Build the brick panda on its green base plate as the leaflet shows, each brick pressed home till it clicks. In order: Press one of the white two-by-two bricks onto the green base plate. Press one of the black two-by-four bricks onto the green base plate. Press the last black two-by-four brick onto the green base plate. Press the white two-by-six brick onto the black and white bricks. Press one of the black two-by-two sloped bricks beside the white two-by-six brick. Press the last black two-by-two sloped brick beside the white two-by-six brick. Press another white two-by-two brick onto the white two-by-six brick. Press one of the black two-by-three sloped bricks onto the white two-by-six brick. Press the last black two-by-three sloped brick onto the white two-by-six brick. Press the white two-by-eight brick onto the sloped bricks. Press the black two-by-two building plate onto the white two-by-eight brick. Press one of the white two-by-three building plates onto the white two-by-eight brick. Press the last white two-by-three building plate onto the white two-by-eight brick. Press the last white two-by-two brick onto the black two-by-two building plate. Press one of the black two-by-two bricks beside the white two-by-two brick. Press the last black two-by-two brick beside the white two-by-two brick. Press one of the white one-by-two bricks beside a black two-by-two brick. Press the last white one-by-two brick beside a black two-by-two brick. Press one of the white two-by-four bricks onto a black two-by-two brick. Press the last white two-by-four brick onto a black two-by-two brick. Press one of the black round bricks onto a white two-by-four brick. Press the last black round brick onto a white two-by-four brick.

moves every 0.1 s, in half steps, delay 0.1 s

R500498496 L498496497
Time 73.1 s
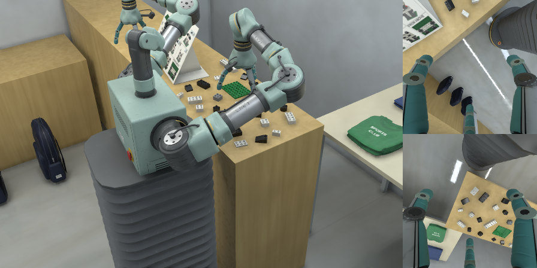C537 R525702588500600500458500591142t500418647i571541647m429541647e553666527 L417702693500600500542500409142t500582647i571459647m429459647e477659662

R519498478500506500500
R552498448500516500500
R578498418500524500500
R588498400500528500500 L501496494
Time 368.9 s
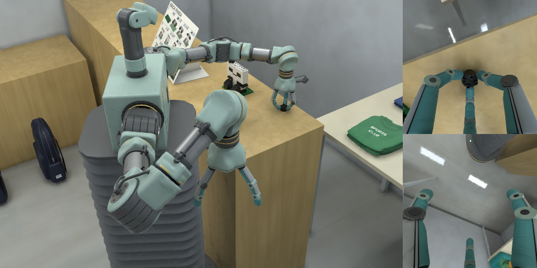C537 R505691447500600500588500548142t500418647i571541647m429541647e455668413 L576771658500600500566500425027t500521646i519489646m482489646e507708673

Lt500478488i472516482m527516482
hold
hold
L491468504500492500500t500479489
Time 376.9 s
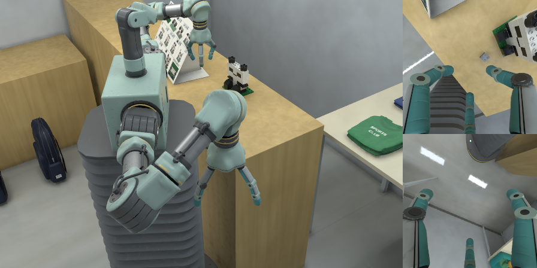C537 R505691447500600500588500548142t500418647i571541647m429541647e455668413 L486725688499600501587501549069t500543647i537479646m463479647e419678698

hold
hold
hold
L497498500
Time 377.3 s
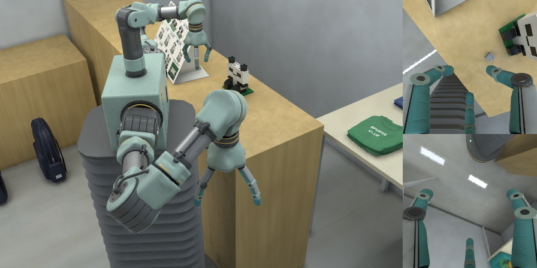C537 R505691447500600500588500548142t500418647i571541647m429541647e455668413 L483727688498600500587501549069t500543647i537479646m463479647e415678697

hold
hold
hold
hold
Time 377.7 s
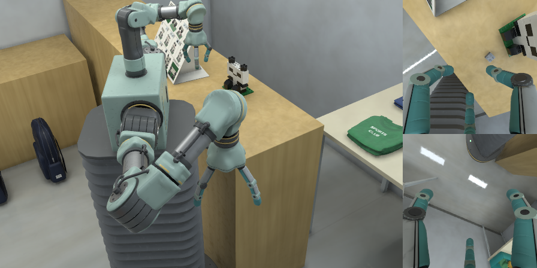C537 R505691447500600500588500548142t500418647i571541647m429541647e455668413 L483727688498600500587501549069t500543647i537479646m463479647e415678697

hold
hold
hold
hold
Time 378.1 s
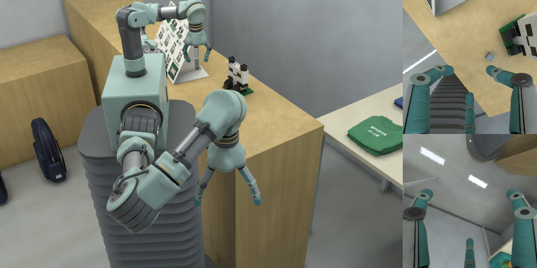C537 R505691447500600500588500548142t500418647i571541647m429541647e455668413 L483727688498600500587502549069t500543647i537479646m463479647e415678697

done
